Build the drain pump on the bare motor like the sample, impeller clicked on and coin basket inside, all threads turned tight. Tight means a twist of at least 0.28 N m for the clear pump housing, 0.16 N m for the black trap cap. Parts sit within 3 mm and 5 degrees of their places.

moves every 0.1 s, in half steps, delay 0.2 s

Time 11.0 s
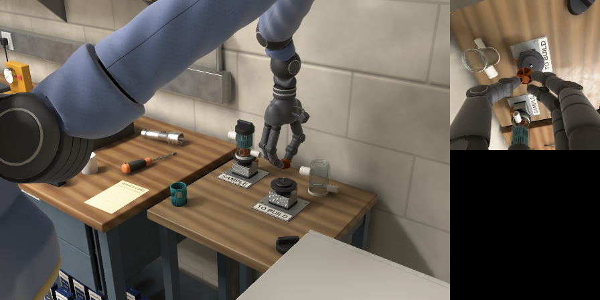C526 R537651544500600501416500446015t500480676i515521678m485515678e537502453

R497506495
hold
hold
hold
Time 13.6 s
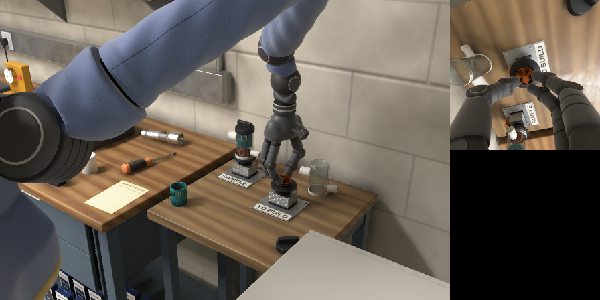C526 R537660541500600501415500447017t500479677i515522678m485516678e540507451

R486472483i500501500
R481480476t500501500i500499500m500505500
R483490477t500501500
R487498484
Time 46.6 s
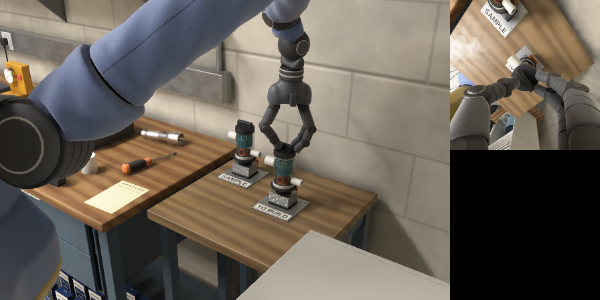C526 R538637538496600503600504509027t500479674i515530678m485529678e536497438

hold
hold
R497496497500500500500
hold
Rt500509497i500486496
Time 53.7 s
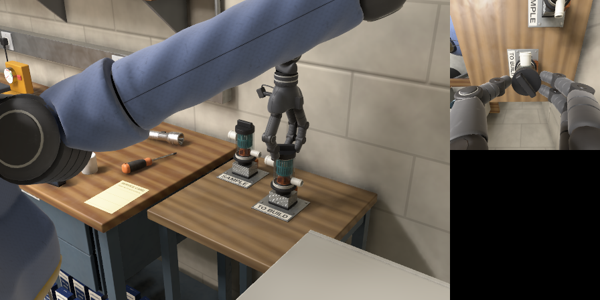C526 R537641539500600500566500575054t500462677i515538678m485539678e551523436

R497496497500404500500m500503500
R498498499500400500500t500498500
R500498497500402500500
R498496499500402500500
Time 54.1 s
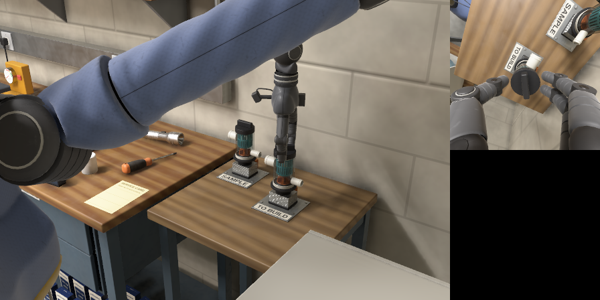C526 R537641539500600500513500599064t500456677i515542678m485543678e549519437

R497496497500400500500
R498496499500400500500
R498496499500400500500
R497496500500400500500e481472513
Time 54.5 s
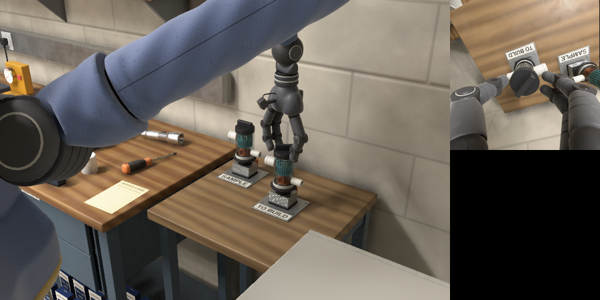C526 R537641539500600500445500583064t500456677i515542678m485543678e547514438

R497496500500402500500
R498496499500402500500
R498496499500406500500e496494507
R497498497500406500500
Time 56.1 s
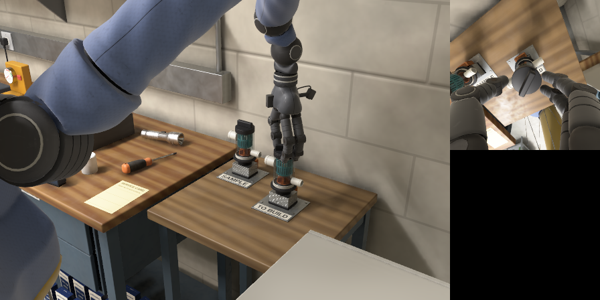C526 R537640540500600500537500407064t500456677i515542678m485543678e529490448

R495496496500396500500
R495496496500396500500
R497496497500396500500t500502500i500499500m500498500
R497496497500408500500t500505500i500495500m500494500e492498512
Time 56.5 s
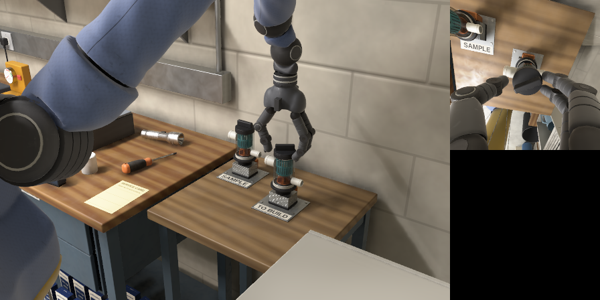C526 R537641539500600500594500467064t500456677i515542678m485543678e521483453

R498496496500424500500t500505500e529526485
R498496496502450501500t500505500i500495500m500500499e546540474
R498496499502478501500t500505500i500501500m500500499e537532484
R497496500500494500500t500505500i500501500
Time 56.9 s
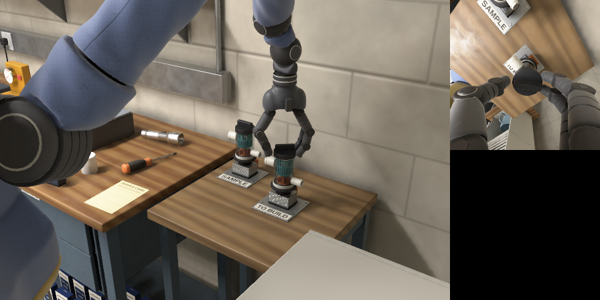C526 R537641539500600500598500521056t500461677i515540678m485540678e523485451

Rt500501500e512514505
Rt500504499i500496500m500496500
R497498497500500500500t500509498i500491499m500492499
Rt500515496i500487498m500487498
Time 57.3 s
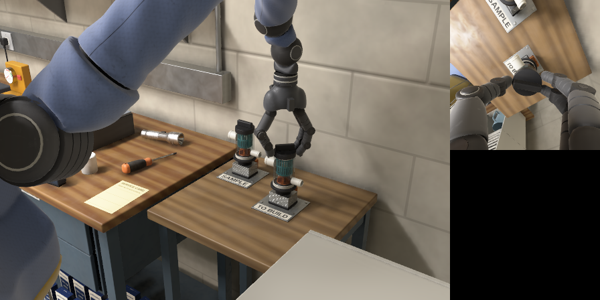C526 R537640539500600500597500524054t500464677i515540678m485541678e525486450

R497496497500510500500t500514496
R496496499500524500500t500515496i500487498m500487498
R496496499500546500500
R497496497500566500500
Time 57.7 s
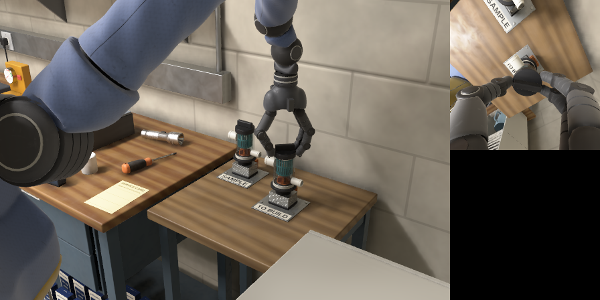C526 R537641539500600500598500519050t500466676i515538678m485539678e525487450

R498496499500584500500i500487497
R497496497500596500500
R497496497500602500500
R497496497500602500500
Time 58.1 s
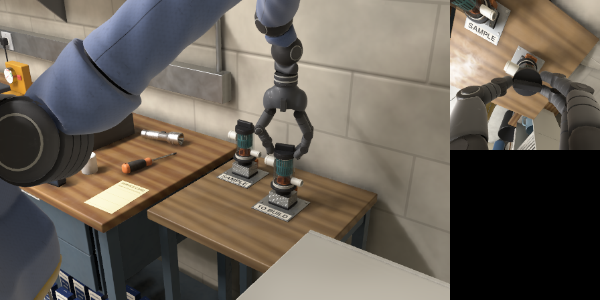C526 R537641540500600500592500461050t500466676i515538678m485539678e531492446

R495496496500604500500
R495494496498604499500
R495496496500604500500
R494496495500604500500
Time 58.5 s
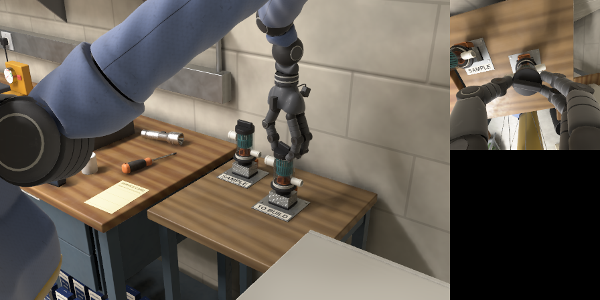C526 R537641540500600500550500413050t500465676i515538678m485539678e535497444

R494494495500604500500
R494496495500604500500
R493496496500602500500
R493494496500602500500
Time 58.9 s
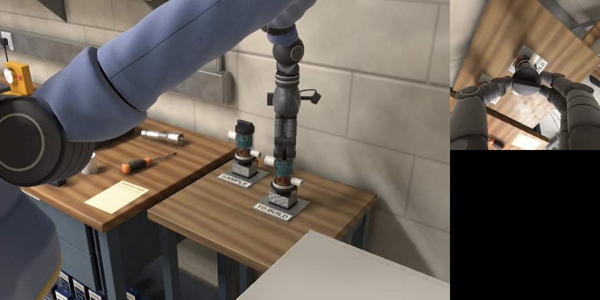C526 R538641540500600501469501405050t500464677i515537678m485537678e541505440

R493494496500604500500i500490498m500491498
R493494496499604502500
R493496499499604502500e521538497
R493494499500604500500
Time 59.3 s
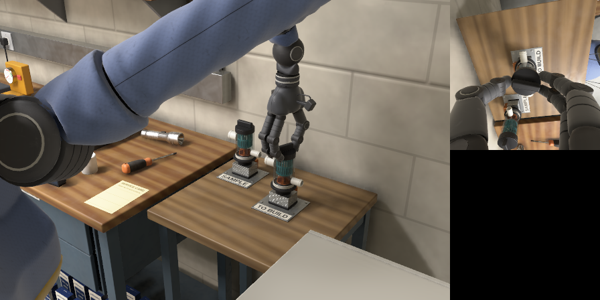C526 R538641539501600500418501443050t500463677i515536678m485537678e544509439

R493494499500604500500
R493494499500604500500
R493494499502602501500
R493494499502602501500
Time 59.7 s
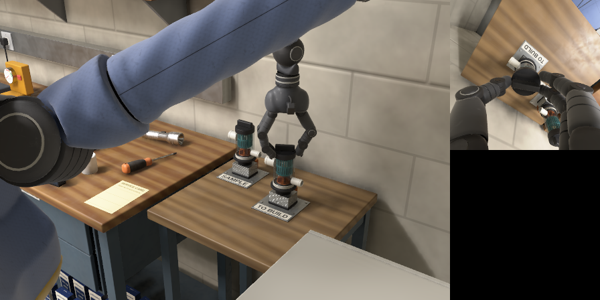C526 R538641539500600500401500514050t500463677i515536678m485537678e548515437

R494494500502602501500
R494494500500602500500
R494494500500604500500e514530499
R494494500500602500500
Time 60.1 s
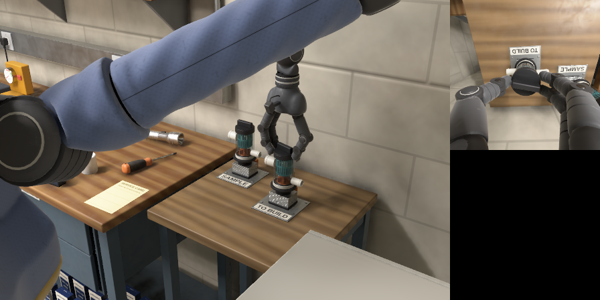C526 R538641539500600500436500577050t500463677i515536678m485537678e550520436

R496494502503602500500
R496494502503600500500
R496494499502600501500
R497494500500594500500
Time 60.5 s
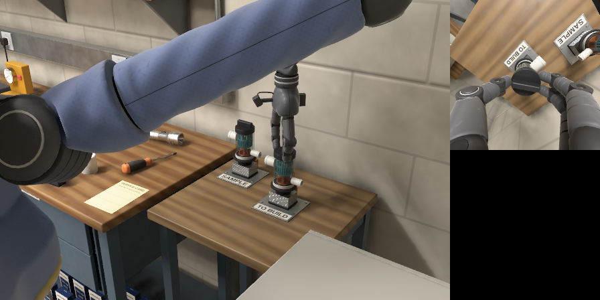C526 R537641539500600500512500599050t500464677i515536678m485537678e553526435

R496494502500578500500e496492505
R497494500501558498500t500511498i500494499m500493499
Rt500503500i500498500m500498500e497492500
R498494499500502500500t500499500i500501500m500501500
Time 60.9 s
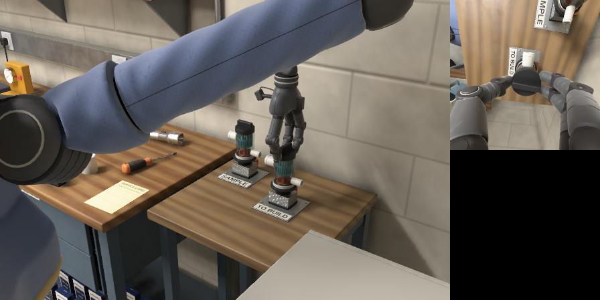C526 R537641539500600499561501579050t500464677i515536678m485538678e553526436

R498494499500480500500t500498500i500502500m500502500
R498496499500460500500t500497500i500503500m500504500
R497496497500434500500t500494500i500505500m500505500
R497496497500412500500t500494500i500504500m500503500
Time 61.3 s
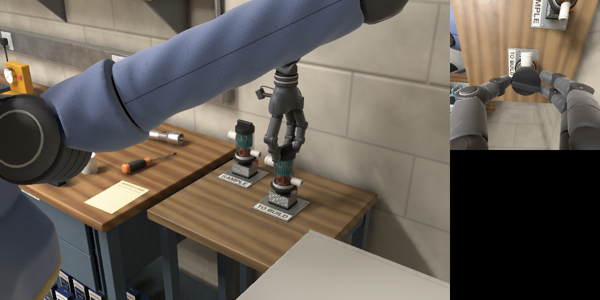C526 R537641539500600499559500581055t500461677i515538678m485539678e552524436

R498496499500402500500m500501500
R498498499500400500500t500499500
R498498499500398500500
R497498497500398500500
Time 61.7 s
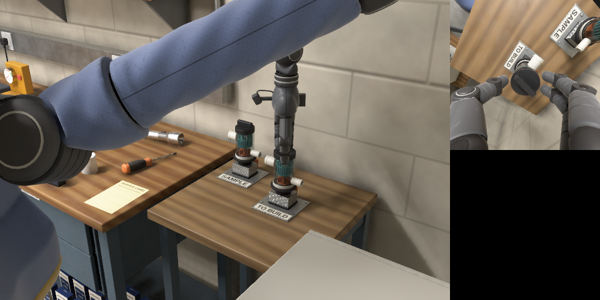C526 R537641539500600500501500600064t500455677i515542678m485543678e550520437

R498494499500400500500
R498496499500398500500
R498496499500398500500
R497498497500398500500
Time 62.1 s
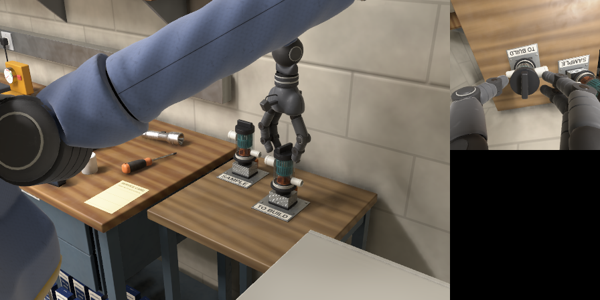C526 R537641539500600500427500568064t500456677i515542678m485543678e547514438

R496496499500400500500
R497496500500398500500
R497496500500400500500
R497496500500400500500
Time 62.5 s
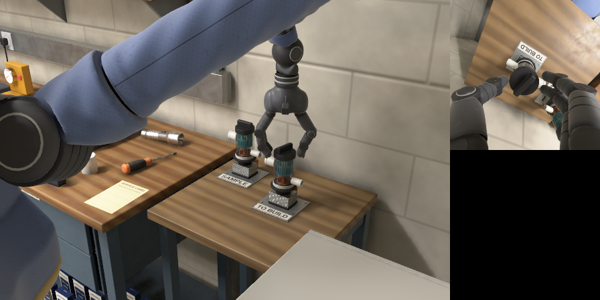C526 R537641539500600500400500501064t500456677i515542678m485543678e543508440

R497496497500398500500
R496496499500398500500
R496496499500398500500
R496496499500400500500
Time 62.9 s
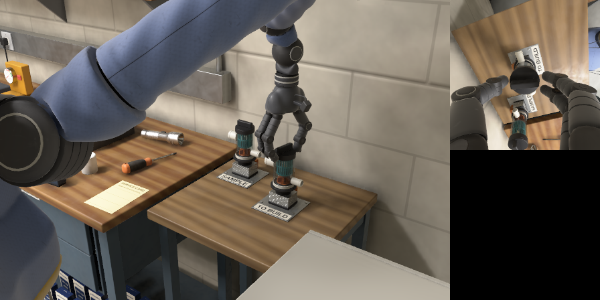C526 R537641539500600499425500434064t500456677i515542678m485543678e539502442

R497498497500398500500
R496498499502398501500
R496496499502400501500
R497496497500400500500
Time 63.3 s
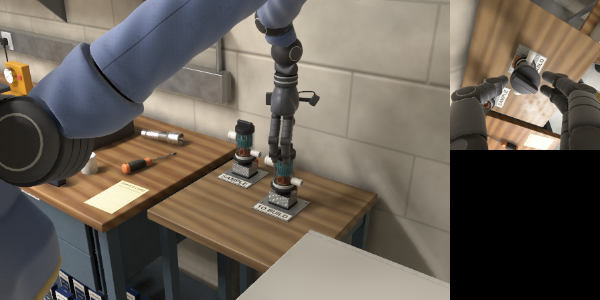C526 R537641539500600500489499401064t500456677i515542678m485543678e534496445

R497496497500398500500
R497498497500396500500
R496496499502400501500t500506500i500495500m500495500e485488514
R497496497500416500500e516518493
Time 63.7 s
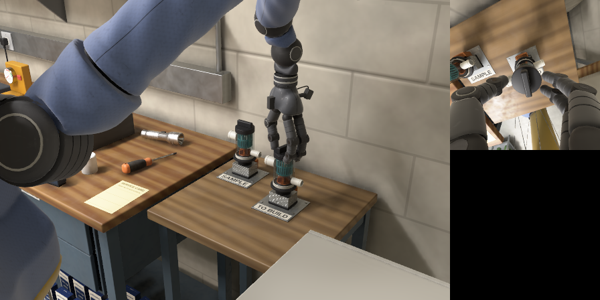C526 R537641539500600499551500414064t500456677i515543678m485543678e529491448

R497496497500436500500t500506500i500495500m500495500e541542480
R500498497500464500500t500506500i500500499m500499500
R498496499500486500500t500506500
Rt500502499i500499500m500499500
